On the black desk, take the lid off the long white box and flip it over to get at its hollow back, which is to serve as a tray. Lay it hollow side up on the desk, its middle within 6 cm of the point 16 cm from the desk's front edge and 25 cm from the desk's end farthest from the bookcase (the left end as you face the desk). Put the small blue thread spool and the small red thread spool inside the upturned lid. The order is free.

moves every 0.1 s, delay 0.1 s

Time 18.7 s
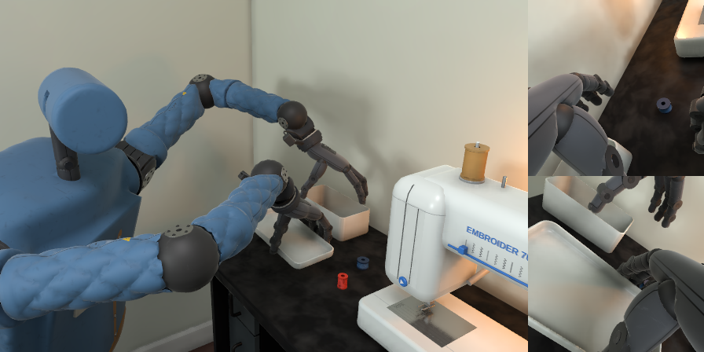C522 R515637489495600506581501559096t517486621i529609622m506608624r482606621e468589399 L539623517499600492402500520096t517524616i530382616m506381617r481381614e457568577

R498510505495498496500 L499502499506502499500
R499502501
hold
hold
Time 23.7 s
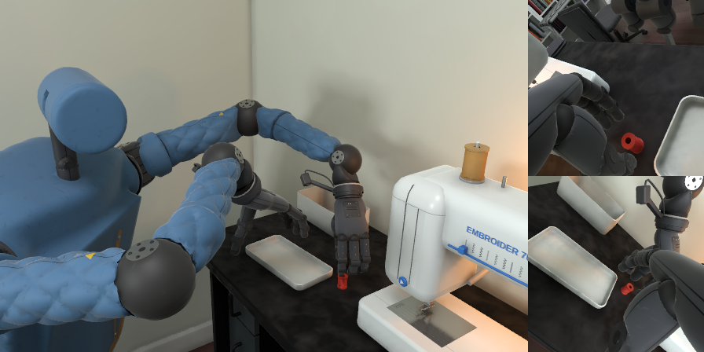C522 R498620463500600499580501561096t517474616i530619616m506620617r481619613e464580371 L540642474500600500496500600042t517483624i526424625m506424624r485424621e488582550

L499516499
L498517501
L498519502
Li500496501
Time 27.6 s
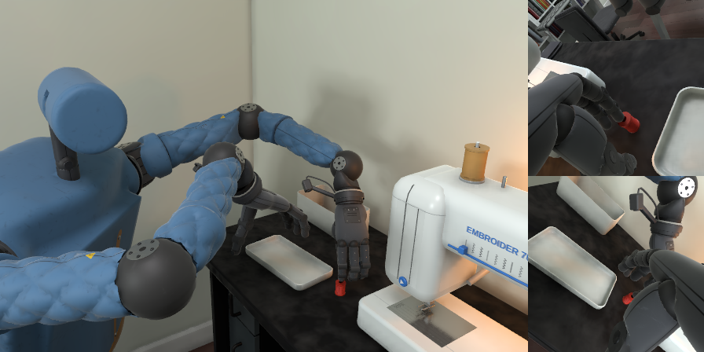C522 R498620463500600499580501561096t517474616i530619616m506620617r481619613e464580372 L540642474501600501497499600042t517483624i526425625m506424624r485424621e488582550

L490497481
L492505485
L495512491
L497515496
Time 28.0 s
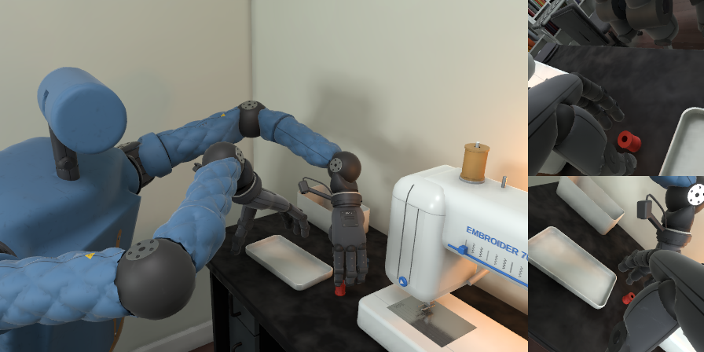C522 R498620463500600499580500561096t517474616i530619616m506620617r481619613e464580372 L537644468500600502497498600042t517483624i526424625m506424624r485424621e489581547

L498514498
L498513499
L499510500
hold
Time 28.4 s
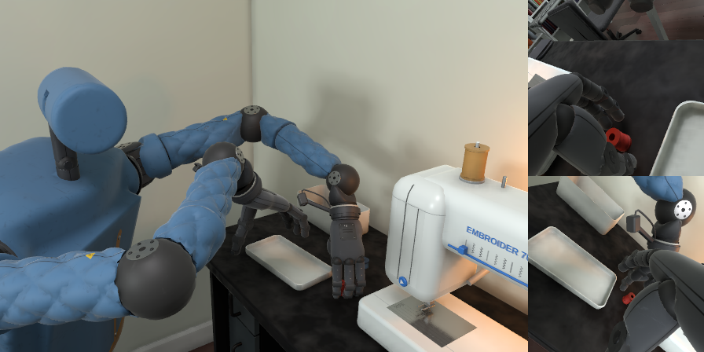C522 R498620463500600499580501561096t517474616i530619616m506620617r481619613e464580372 L537651467500600502497498600042t517483624i526424625m506424624r485424621e490584547

hold
hold
Lt500495500i500504500m500504500r500505500
Li500505500m500505500
Lt500495500i500505500m500505500r500505500
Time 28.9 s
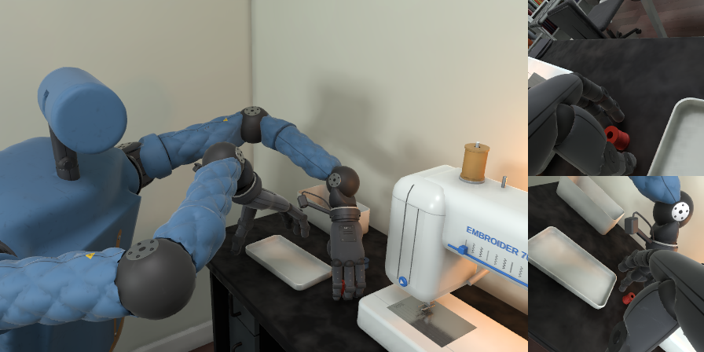C522 R498620463500600499580501561096t517474616i530619616m506620617r481619613e464580372 L537651467500600502497498600035t517479624i526427625m506427624r485428621e490584547

Lt500495500i500505500m500505500r500505500
Lt500495500i500505500m500505500r500505500
Lt500495500i500505500m500505500r500505500
Lt500495500i500505500m500505500r500505500
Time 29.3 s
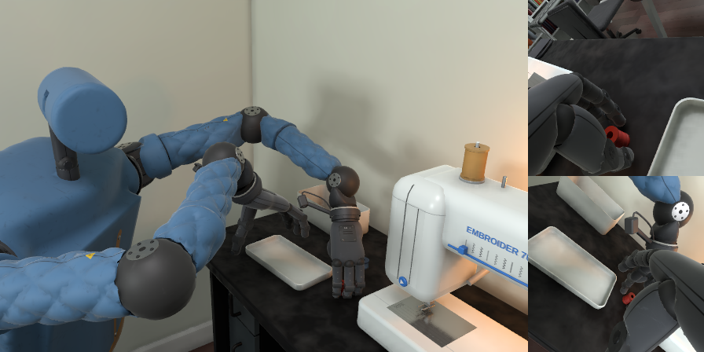C522 R498620463500600499580501561096t517474616i530619616m506620617r481619613e464580372 L537651468500600502497498600024t517474624i525433625m506433625r486434621e490584547

Lt500495500i500505500m500505500r500505500
Lt500495500i500505500m500505500r500505500
Lt500494500i499505500m500505500r500505500
Lt500500499i499505500m500500499r500505500
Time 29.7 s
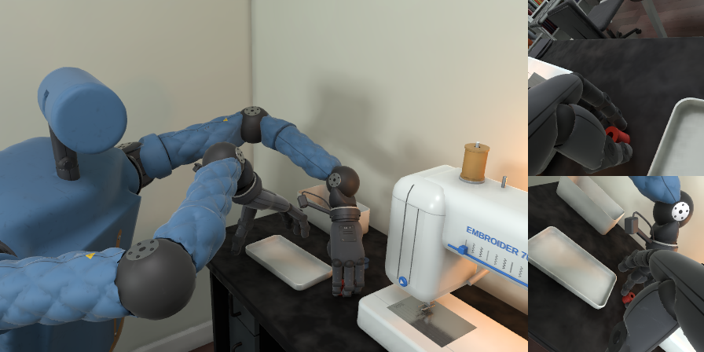C522 R498620463500600499580501561096t517474616i530619616m506620617r481619613e464580372 L537651467500600502497498600015t517470624i525439625m506438625r486440621e490584547

Lt500497499i500501500m500502499r500505500
Lt500492498i500502499m500503499
Lt501488497i500503498
L498495499
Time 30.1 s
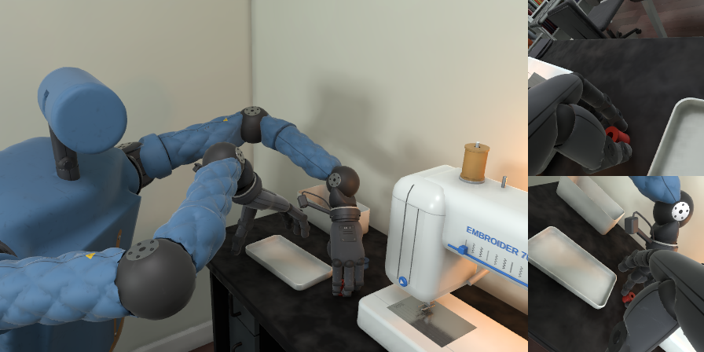C522 R498620463500600499580501561096t517474616i530619616m506620617r481619613e464580372 L537651468500600502497498600013t517469624i525440625m506437625r487445621e490584547

L498486499t501491498i500504499m500504499
L498476501m500505498
L498469505
L495472515
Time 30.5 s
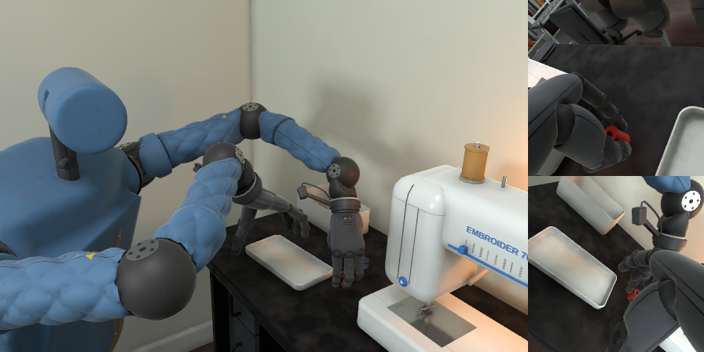C522 R498620463500600499580501561096t517474616i530619616m506620617r481619613e464580372 L536642469500600502497498600013t517468624i525440625m506437625r487445621e488580548

L490483531
L483493543499500500500
L476497545
L470498540t501491497i500505498
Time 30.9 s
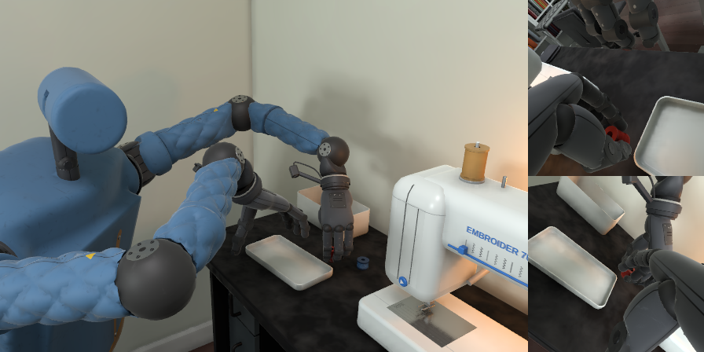C522 R498620463500600499580501561096t517474616i530619616m506620617r481619613e464580372 L530638485501600500497500600013t517468624i525440625m506437625r487445621e479580563

L464498533t501489497i500506498m500505498
L461499526m500506498
L463499521
L467499517
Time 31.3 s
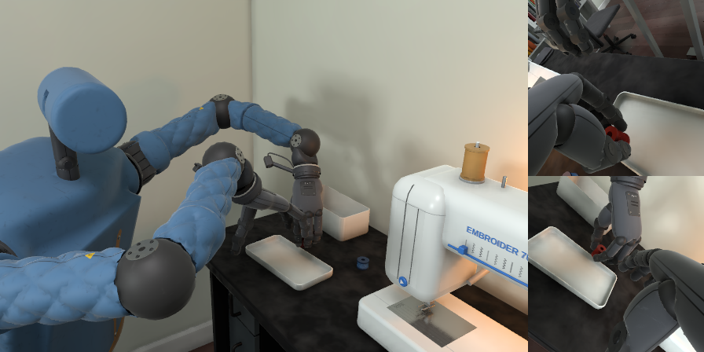C522 R498620463500600499580501561096t517474616i530619616m506620617r481619613e464580371 L515638498501600500497500600012t517468624i525440625m506437625r487445621e465584578

L471501515
L476505512
L484511507
L491514503t501490498i500505499m500505498
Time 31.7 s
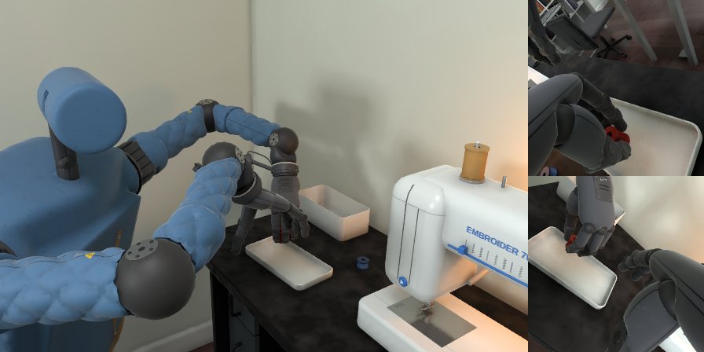C522 R498620463500600499580501561096t517474616i530619616m506620617r481619613e464580371 L505641504501600501497499600013t517468624i525440625m506438625r487445621e456589585

L496515501t501492498i500504499
L498515500
L499513500
L499509500
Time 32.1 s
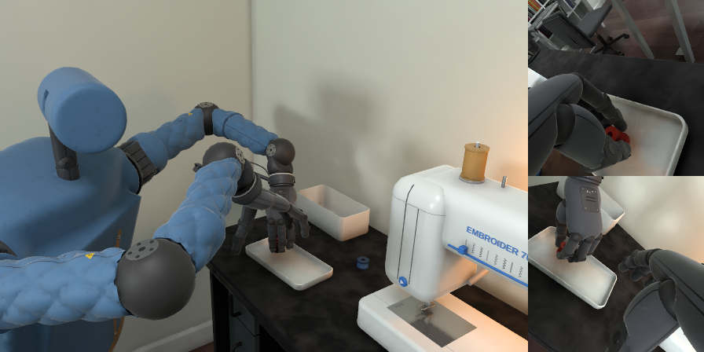C522 R498620463500600499580501561096t517474616i530619616m506620617r481619613e464580372 L504648505500600501497499600013t517468624i525440625m506438625r487445621e456591585

hold
hold
L499498499
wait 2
Lt501493498i500503499m500504498
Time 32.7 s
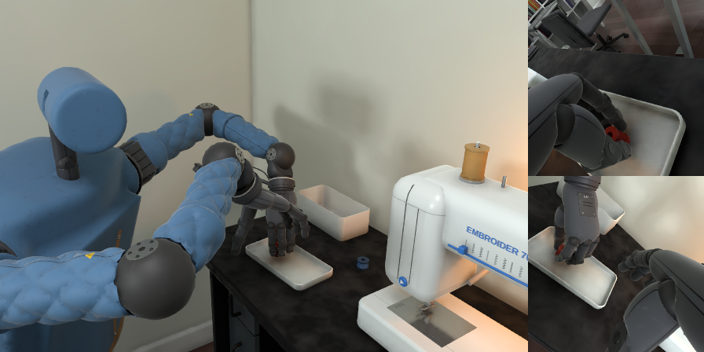C522 R498620463500600499580501561096t517474616i530619616m506620617r481619613e464580372 L504649505500600501497499600013t517468624i525440625m506438625r487445621e456591585

Lt501497499i500501499m500502499
Lt500501500i500499500m500499500
Li500499500r500499500
Lt500501500i500498500m500498500r500497500
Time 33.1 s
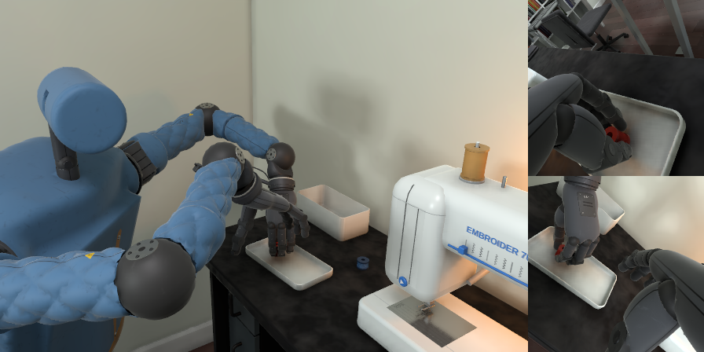C522 R498620463500600499580501561096t517474616i530619616m506620617r481619613e464580371 L504649505500600501497499600016t517470624i525439625m506436625r487445621e456591585

Lt500502500i500498500m500497500r500496500
L499497499t500505500i500495500m500495500r499494500
L499493499t500509500i501490500m500491500r499489500
L499484499t500512500i501486500m500488500r499486500
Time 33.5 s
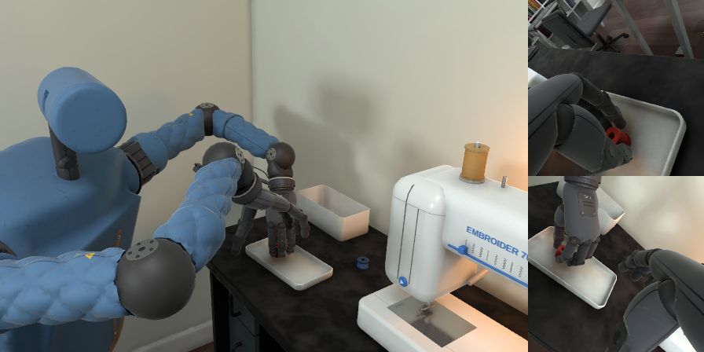C522 R498620463500600499580501561096t517474616i530619616m506620617r481619613e464580371 L504648505500600501497499600026t517475624i525433625m506431625r486437621e456591585

L502477499500499500500i501489500r499489500
L515478496500495500500r499490500
L529483493500491500500
L541490490500488500500
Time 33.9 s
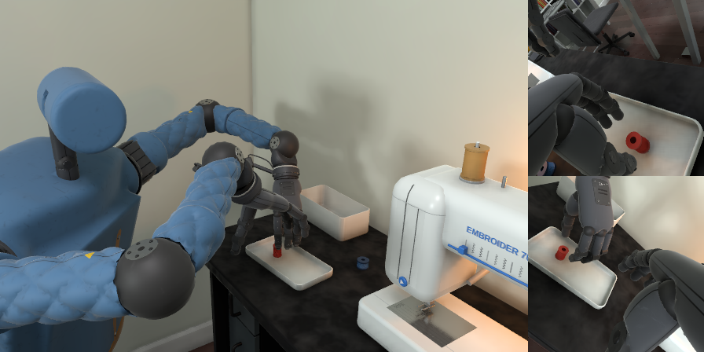C522 R498620463500600499580500561096t517474616i530619616m506620617r481619613e464580371 L511640503500600501490499599045t517484624i526422625m506422625r485423621e460586582

L548496488500485499500e530487477
L550499488500484499500e530490475
L550499488500484499500e529490473
L549498489500484499500e529493472
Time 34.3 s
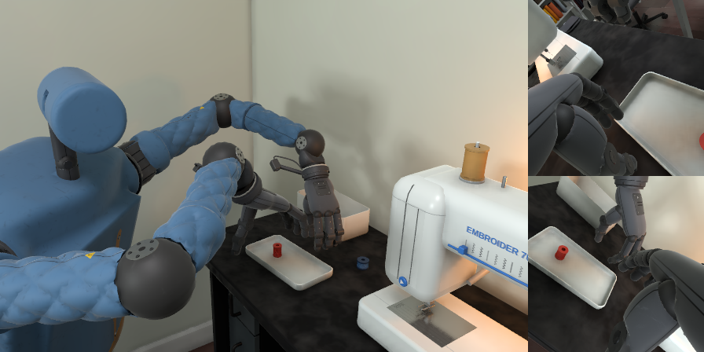C522 R498620463500600499580501561096t517474616i530619616m506620617r481619613e464580372 L533639497500600501467499594045t517484624i526422625m506422625r485422621e471581572

L547498489500485499500e527493470
L542499490500487499500e524496470
L535499491500489499500
L520499495500493499500
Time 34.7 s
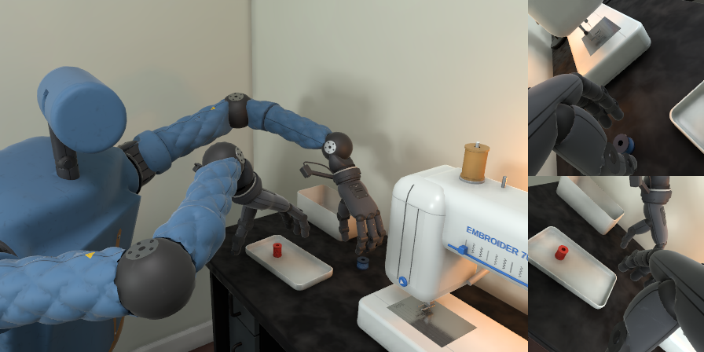C522 R498620463500600499580500561096t517474616i530619616m506620617r481619613e464580372 L552639493500600500449499586045t517484624i526422625m506422625r485422621e481579560

hold
hold
hold
R493504490 L499508499
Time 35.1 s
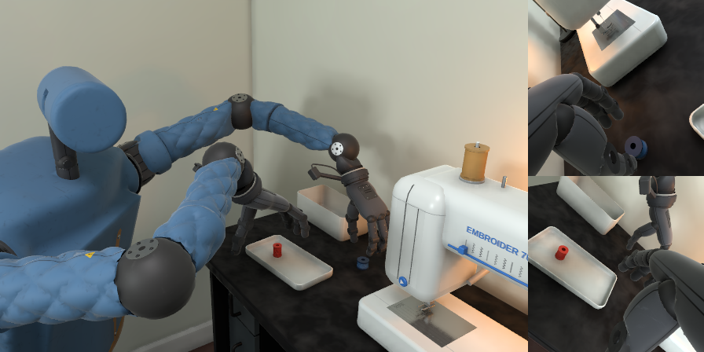C522 R498620463500600499580501561096t517474616i530619616m506620617r481619613e464580372 L554639492500600500447500585045t517484624i526422625m506421625r485422621e482578559

R488508481 L499517500
R487509479 L499520499
R488508483 L499517500
R492504490 L499514500
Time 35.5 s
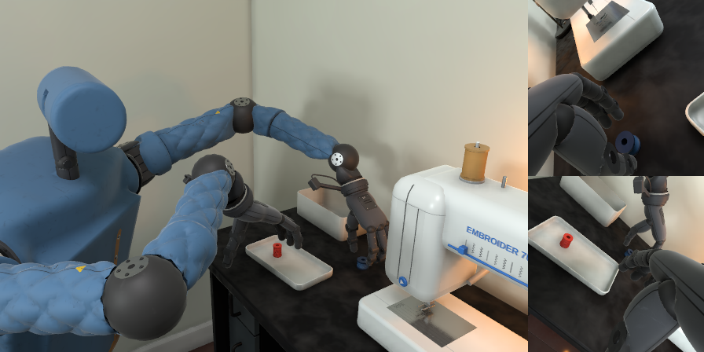C522 R493624456500600500580500561096t517474616i530619616m506620617r481619613e461582363 L554647492500600501447500585045t517484624i526422625m506421625r485422621e483582558

L499511500
L498506500
hold
hold
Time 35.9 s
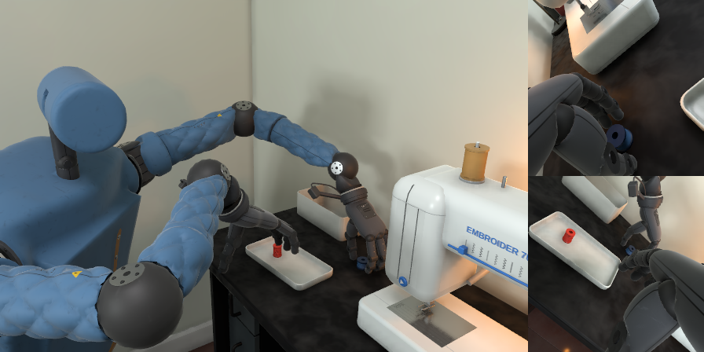C522 R492625455500600499580500561096t517474616i530619616m506620617r481619613e461582362 L554651493500600500447500585045t517484624i526422625m506421625r485422621e483583558

L499498499
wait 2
R498499499 L498498499
L498498498
hold
L499498499
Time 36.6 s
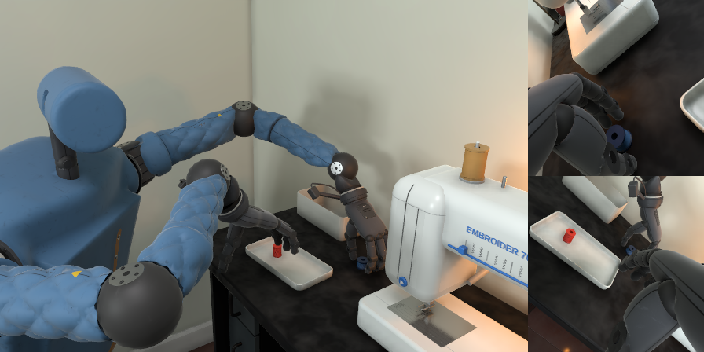C522 R492625455500600499580501561096t517474616i530619616m506620617r481619613e461582362 L554651492500600500447500585045t517484624i526422625m506421625r485422621e483583558

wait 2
Lt500492500i500505500m500506500r500505500
hold
Lt500493499i500505500m500506499r500505500
Lt500494499i500505500m500506499r500505500
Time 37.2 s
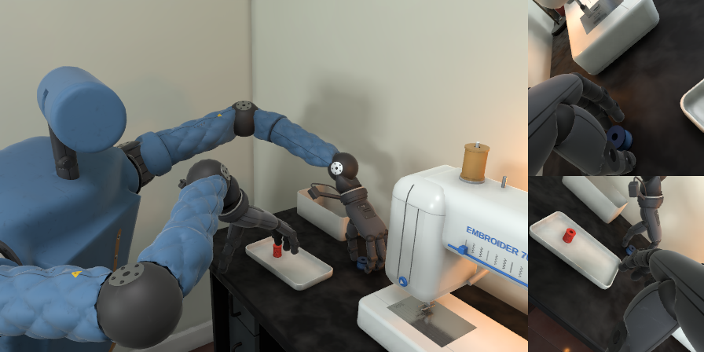C522 R492625455500600499580501561096t517474616i530619616m506620617r481619613e461582362 L554651492500600500447500585034t517477624i526427625m506427625r485426621e483583558

Lt500496500i500505500m500506500r500505500
Li500505500m500505500r500505500
Lt500497500i500505500m500505500r500505500
Lt500496500i500505500m500505500r500505500
